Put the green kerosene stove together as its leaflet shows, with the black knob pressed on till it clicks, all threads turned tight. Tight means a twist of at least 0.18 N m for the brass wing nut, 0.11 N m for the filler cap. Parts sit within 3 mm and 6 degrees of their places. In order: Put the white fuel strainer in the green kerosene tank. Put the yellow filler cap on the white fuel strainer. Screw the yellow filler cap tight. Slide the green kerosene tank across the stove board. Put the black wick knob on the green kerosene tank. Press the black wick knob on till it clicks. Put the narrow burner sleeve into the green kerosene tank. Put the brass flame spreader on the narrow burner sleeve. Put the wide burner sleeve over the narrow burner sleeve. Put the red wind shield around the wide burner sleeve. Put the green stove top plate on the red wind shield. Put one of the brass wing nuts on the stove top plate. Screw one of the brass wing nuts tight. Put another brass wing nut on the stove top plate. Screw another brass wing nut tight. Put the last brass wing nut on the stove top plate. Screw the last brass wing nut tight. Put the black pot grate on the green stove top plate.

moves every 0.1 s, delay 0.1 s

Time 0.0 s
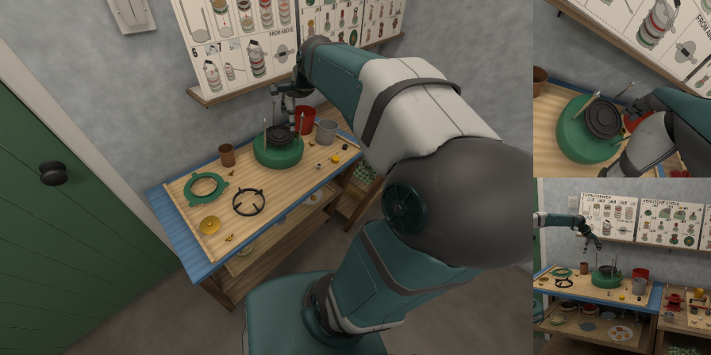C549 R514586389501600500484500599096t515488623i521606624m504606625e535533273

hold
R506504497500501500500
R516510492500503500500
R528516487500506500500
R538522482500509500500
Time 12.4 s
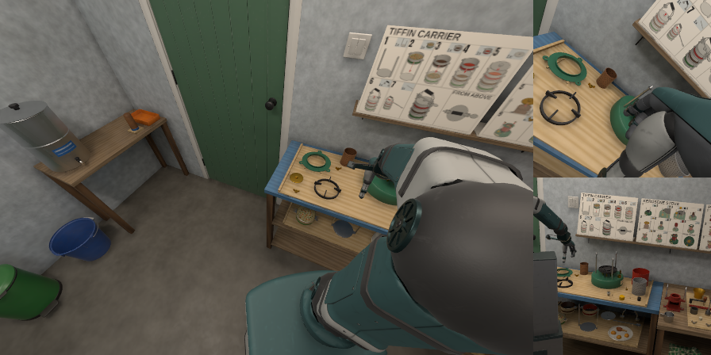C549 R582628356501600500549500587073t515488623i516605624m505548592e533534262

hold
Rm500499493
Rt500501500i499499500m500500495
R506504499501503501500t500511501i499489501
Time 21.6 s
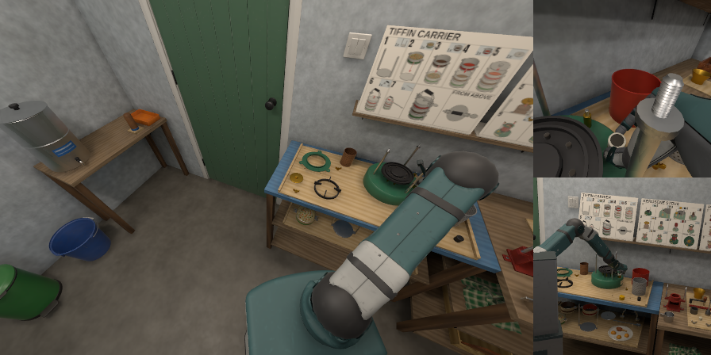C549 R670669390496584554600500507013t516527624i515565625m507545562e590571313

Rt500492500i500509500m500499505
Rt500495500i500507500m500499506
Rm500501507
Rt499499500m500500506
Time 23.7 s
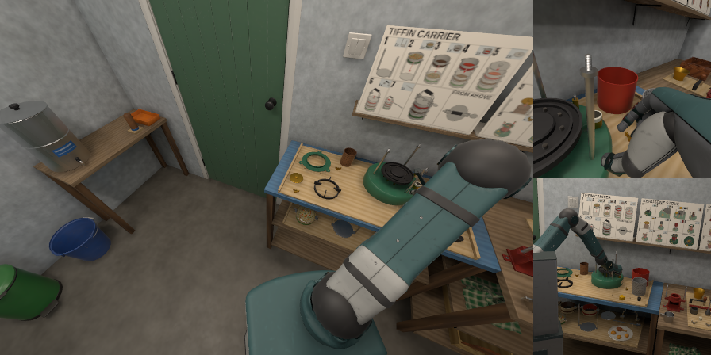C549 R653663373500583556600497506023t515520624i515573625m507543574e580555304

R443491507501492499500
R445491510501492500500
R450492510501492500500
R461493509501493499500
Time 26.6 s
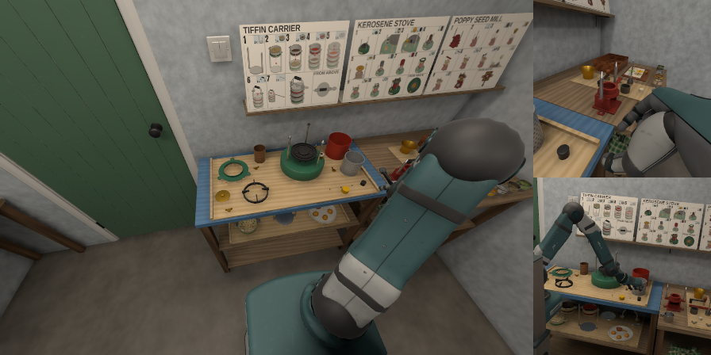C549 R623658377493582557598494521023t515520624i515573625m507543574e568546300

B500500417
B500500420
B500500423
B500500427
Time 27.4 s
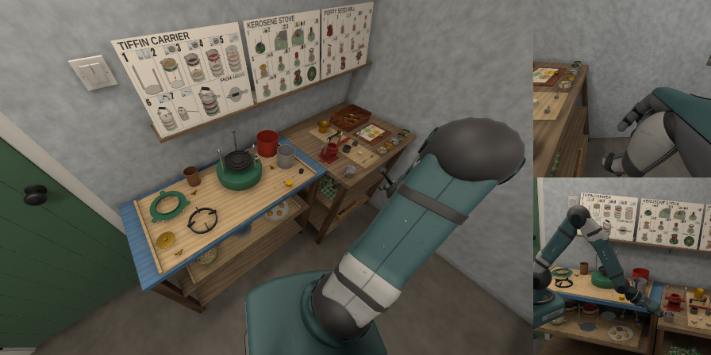C549 R623658377493582557598494521023t515520624i515573625m507543574e567546301

B500500459
R500500500 B500500467
B500500475
R499500500 B500500483
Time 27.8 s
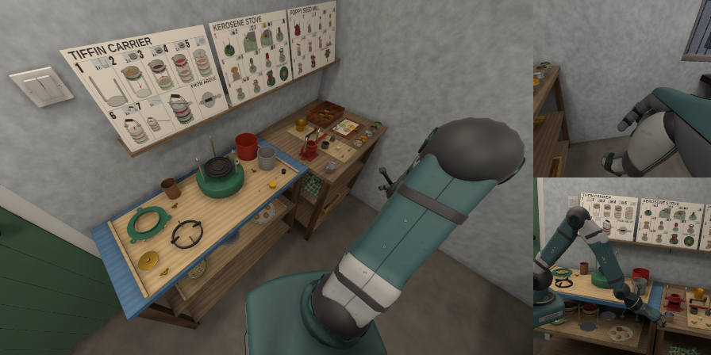C549 R623658377493582557598494521023t515520624i515573625m507543574e567546301

B500500492
B507500498
B520500500
B533500500
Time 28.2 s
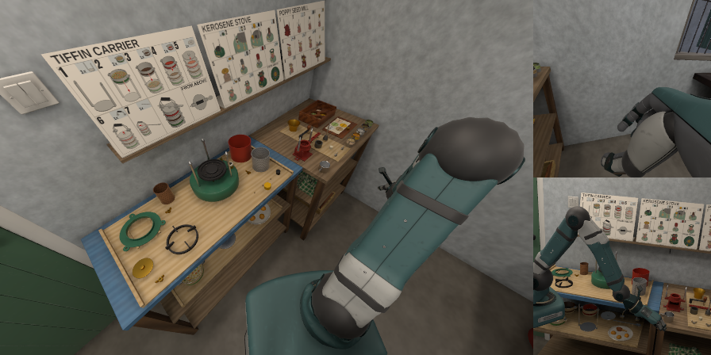C549 R623658377493581558598494521023t515520624i515573625m507543574e566546304

B537500500
R500500501 B530500500
B515500500
hold
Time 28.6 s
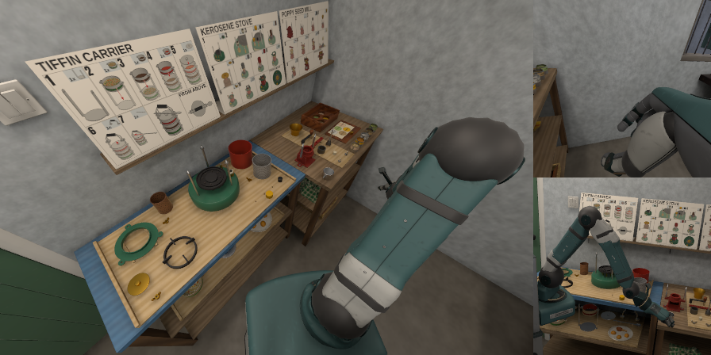C549 R623658377493582557598494521023t515520624i515573625m507543574e566546301

hold
hold
hold
hold
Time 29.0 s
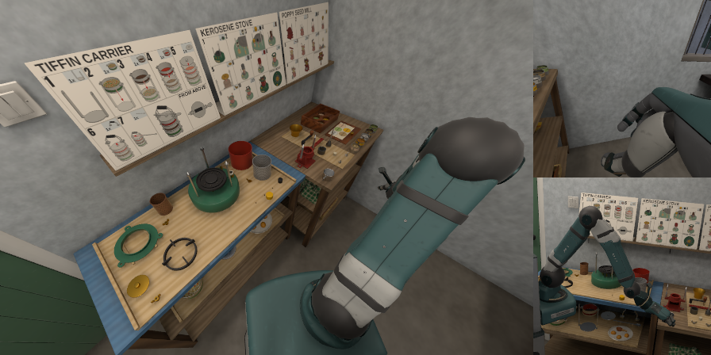C549 R623658377493582557598494521023t515520624i515573625m507543574e566546301

hold
R489502501499498500500t500493500i500507500
R475505503499495500500
R461507504498492500500i500505500
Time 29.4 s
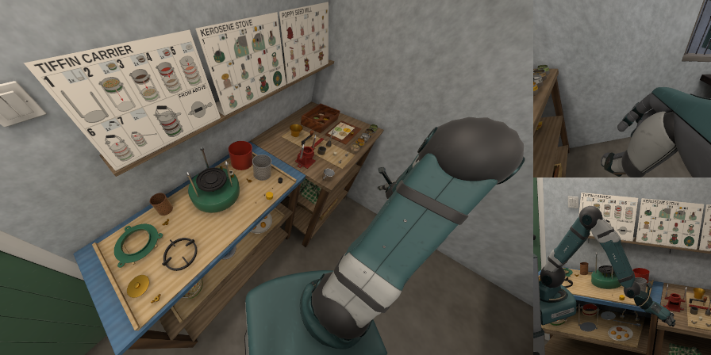C549 R620659377491582556597494523027t515518624i515576625m507543574e565546301

R451508505497490500500
R445510506497488500500
R442510507497487500500
R441510508497486500500
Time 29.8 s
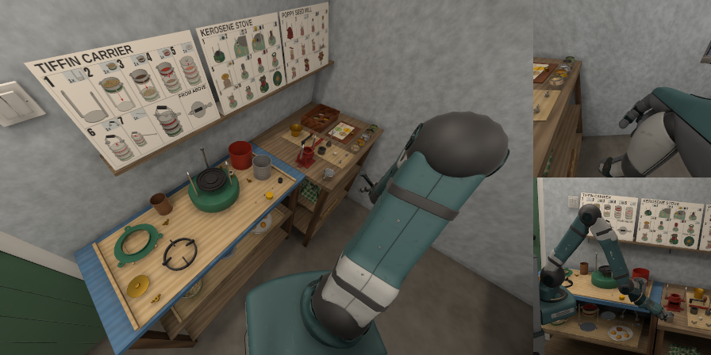C549 R600663378484584551592495538033t515514624i515579625m507543574e559544303

R440510508497485499500
R439511508498485499500
R439511508497485500500
R439511508497484500500
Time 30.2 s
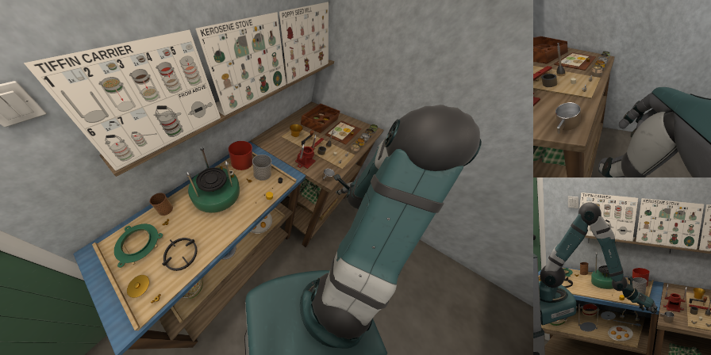C549 R575667381475586544582495556033t515514624i515579625m507543574e552544307

R439510508497484499500
R439510508498484499500
R438511508498483499500
R438511508497483499500
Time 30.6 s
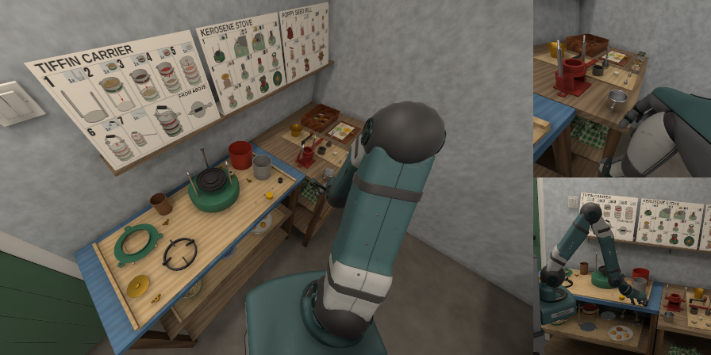C549 R551672383468588534567497574033t515514624i515579625m507543574e544546312

R438510508497483499500
R438510507498484499500
R438511507498484499500
R441510507498485499500
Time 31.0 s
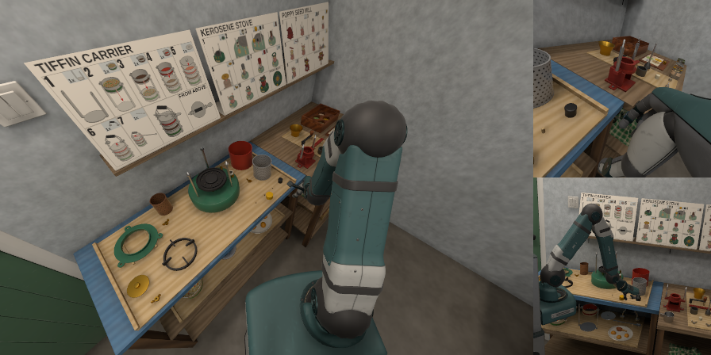C549 R527676385463590522548498588033t515514624i515579625m507543574e534549317

R446509506498486499500
R457507504499489499500
R469504503499492500500
R483502501
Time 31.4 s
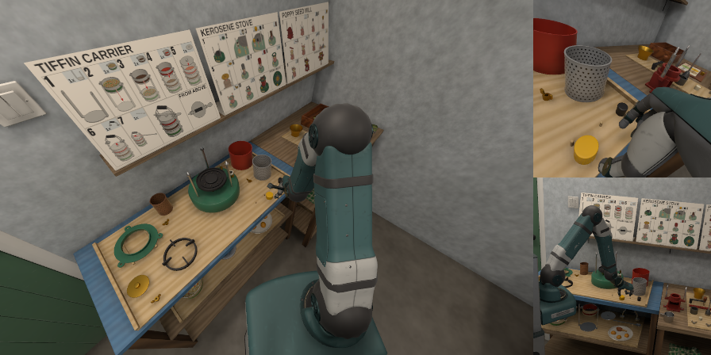C549 R508680387462592513531500595033t515514624i515579625m507543574e527551320

hold
R498500500
hold
R499500500
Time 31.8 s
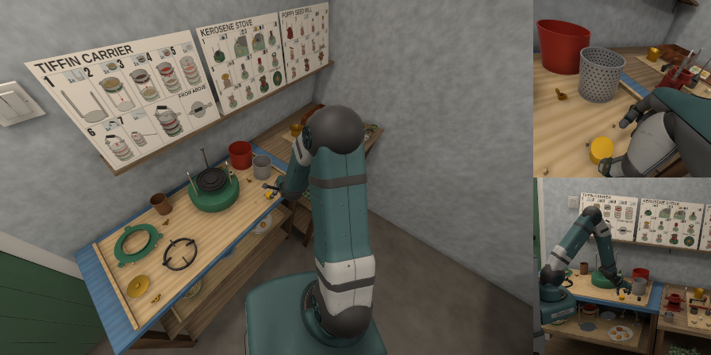C549 R505680387462592511529500596033t515514624i515579625m507543574e526552320

hold
R497502501500499500500
R492506502501498500500
R490510503501497500500
R492514502
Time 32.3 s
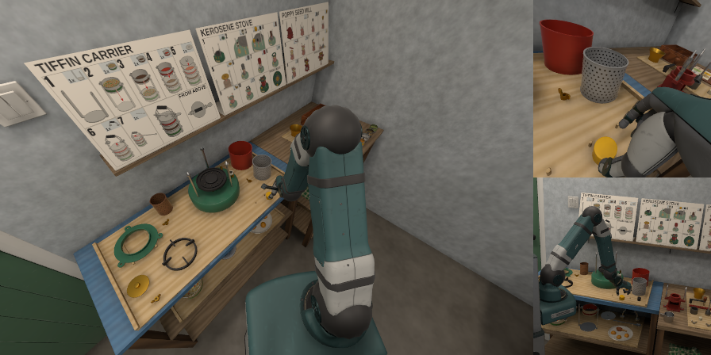C549 R502682387461592511528500596033t515514624i515579625m507543574e524554322

R496514501500499500500
R498514500
R499510500
hold
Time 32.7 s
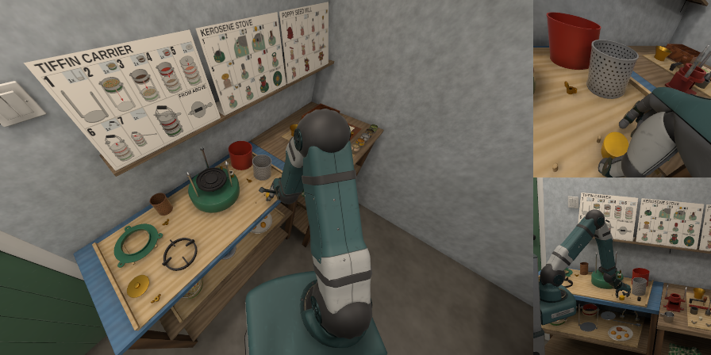C549 R501688388461592511526500597033t515514624i515579625m507543574e523558326

hold
hold
Rt500506500i500495500
hold
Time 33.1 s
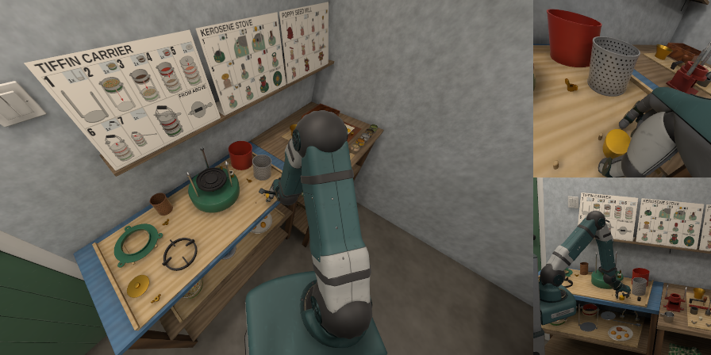C549 R501688388461592511526500597032t515514624i515579625m507543574e523558326

Ri500495500
Rt500504500i500495500
Rt500503500i500495500
Rt500503500i500495500
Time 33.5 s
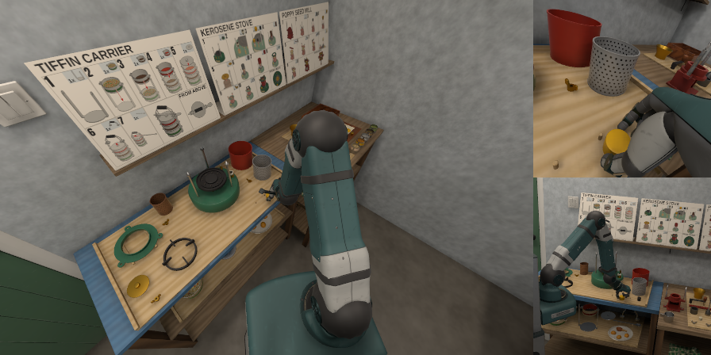C549 R501688388461592511526500597022t515520624i515572625m507543574e523558326

Rt500503500i500495500
Rt500504500i500495500
Rt500499500i500499500
Rt501506499i501493498m500500499
Rt501514497i502486496m500500497
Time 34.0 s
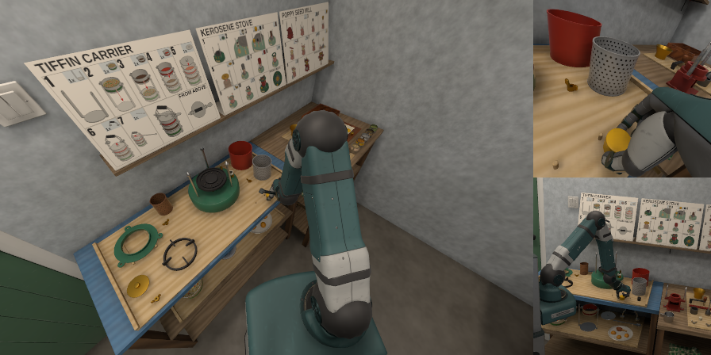C549 R501688388461592511526500597020t515522624i515569626m507543574e523558326

Rt502520495i503481494
Rm500500497
Rt501519495i502481494m500500497
Rm500500497
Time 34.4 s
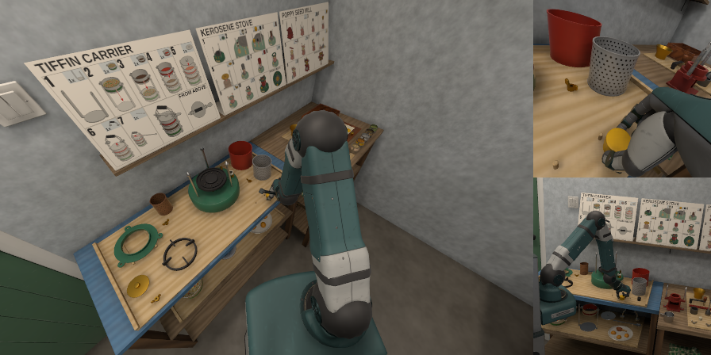C549 R501688388461592511526500597017t515524624i516567625m507544570e523558326

Rm500500497
Rt502519495m500500497
R500494500
R498484501m500500497
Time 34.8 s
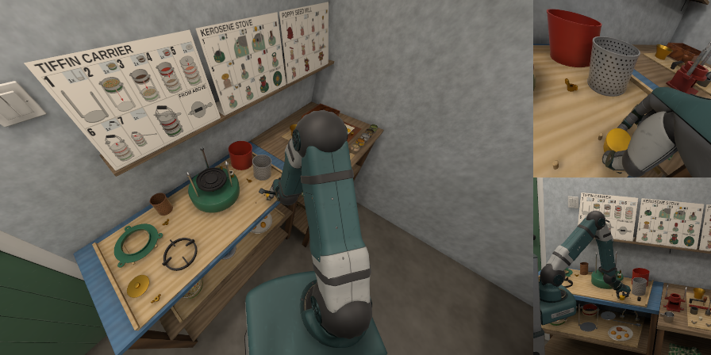C549 R501688388461592511526500597017t515524624i515567625m507544567e523557326

R490476507500498500500
R476475516500495500500
R464475523500494500500m500501498
R458475525500493500500
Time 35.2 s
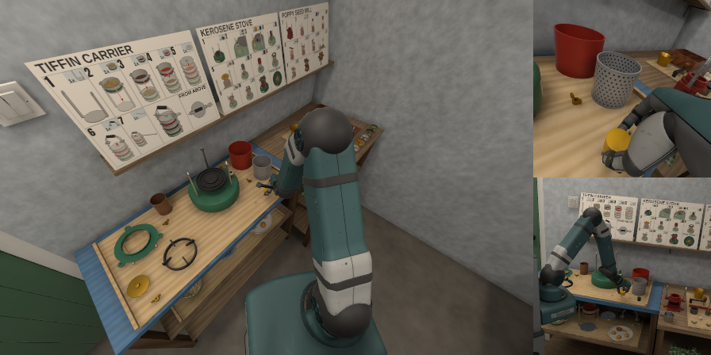C549 R494679392461592509522499598017t515524624i515567625m507544564e521553320

R454475523500492500500
R452476520500492500500
R450477518500492500500
R449478517500492500500
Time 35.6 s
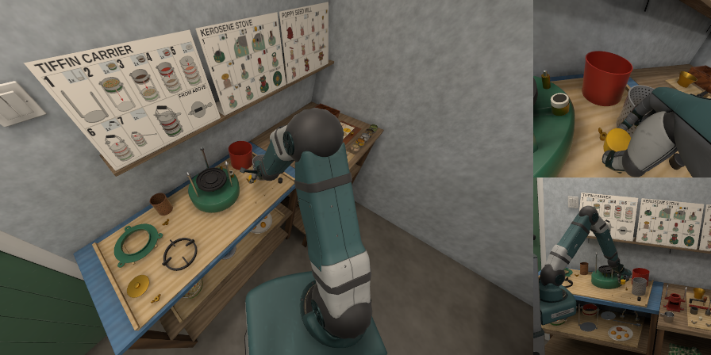C549 R475668401461592505511500599017t515524624i515567625m507545563e515553319

R452481514500493501500
R459484512500495501500
R471493508500496501500
R485504504
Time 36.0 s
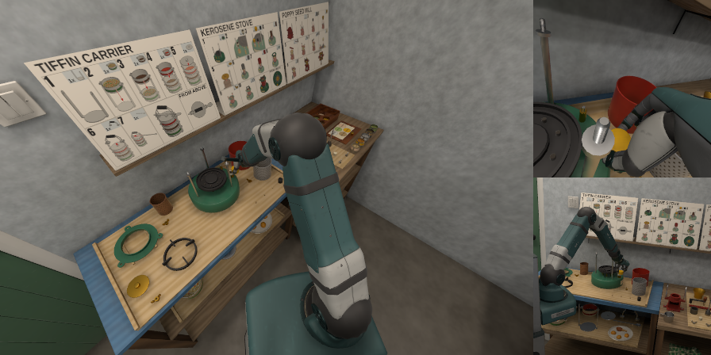C549 R457661407460592501502500600017t515524624i515567625m507545563e510556320

R494509501
R498506500
hold
hold
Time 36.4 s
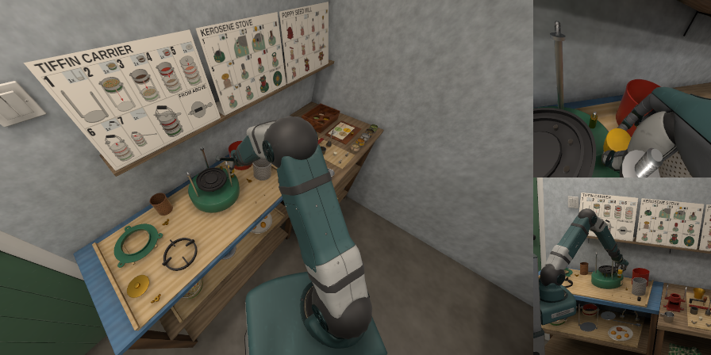C549 R454664408460592500501500600017t515524624i515567625m507545563e508558321

hold
R501500500
R501501499
R501502500
R500503500
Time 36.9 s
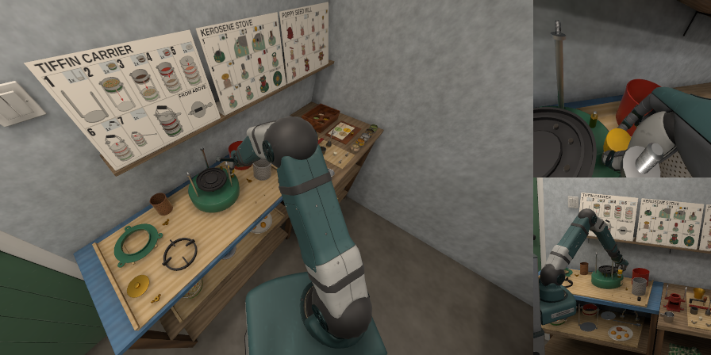C549 R454664408460592500501500600017t515524624i515567625m507545563e508558321

R500505500
R500508500
R501510500
R501511500
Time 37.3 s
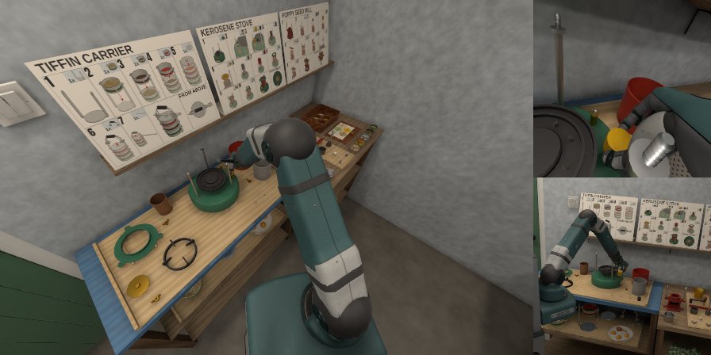C549 R454666408460592500501500600017t516524624i515567625m507545563e508559322

hold
Rt499519495
R501500500
hold
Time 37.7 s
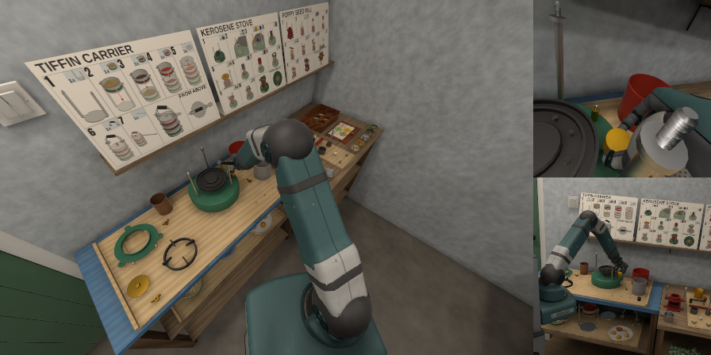C549 R454668408460592501501500600019t516522624i515567625m507545563e507560323

Rt499515497i502487497
Rt500505499i501495499
Rt500499500i500501500
Rt500497500i500503500
Rt500495500i500505500
Rt499493500i500510500m500499505
Rt499495500m500498507
Rt499498500m500498508
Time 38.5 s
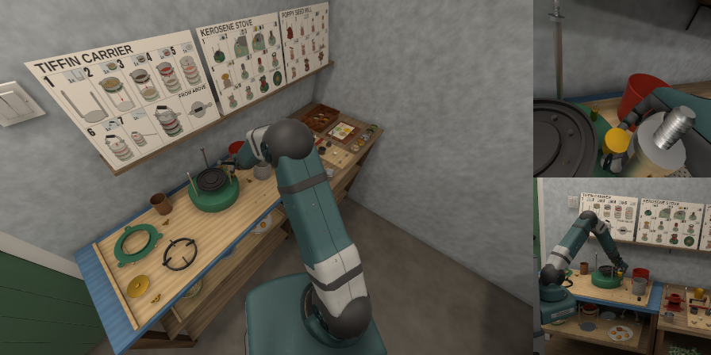C549 R454668408460592500501500600028t516516624i515574625m507544565e507560323

Rm499500506
Rt500501500m499501504
Rm500501503
R500500500
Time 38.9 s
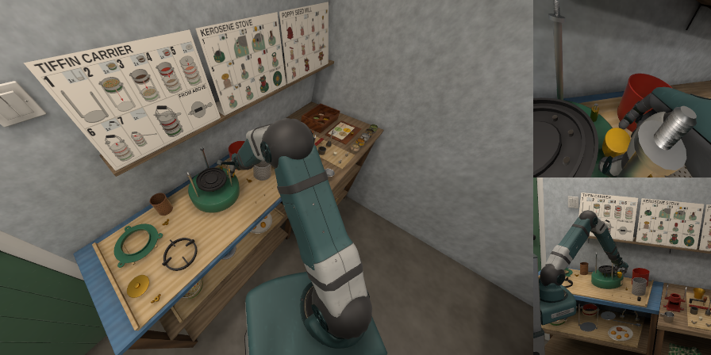C549 R454668408460592500501500600030t515515624i515578625m506543573e507560323

Rm500500501
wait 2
R500491500500501501500
R500483500501501502500
R502484501505502505500
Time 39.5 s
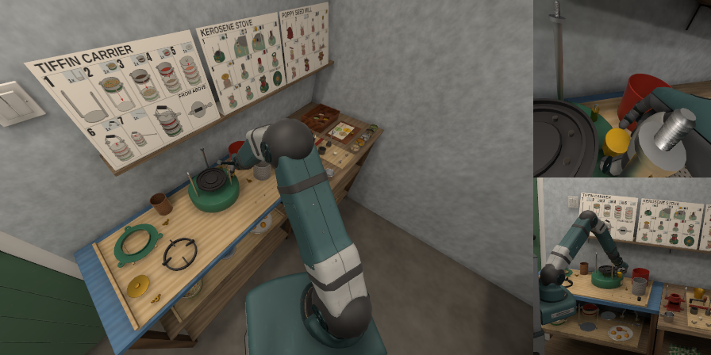C549 R454666408459591501502500600030t515516624i515578625m506543574e508558321

R503491502508503507500
R503496503509504509500
R503497503509504509500
R503498503510504510500
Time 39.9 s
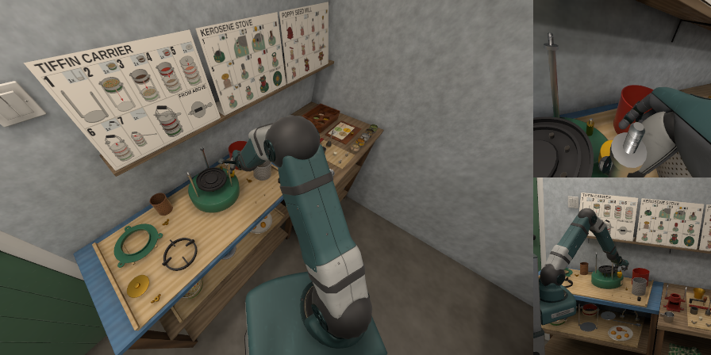C549 R455662409450586513507489599030t515516624i515578625m506543574e509557321

R503498503510504510500
R503498503509503509500
R502499503508503508500
R502502502506502506500
